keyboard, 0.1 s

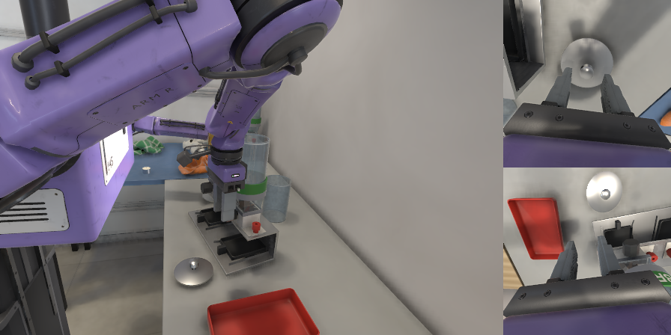R -39 319 542, 0 100 1, -49 -1 87, 34. L -112 467 1008, 0 100 0, -49 0 87, 48. Base. Camera 538, 3 36 93, 100 -8 0

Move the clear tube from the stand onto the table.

R> d10 r21 w1
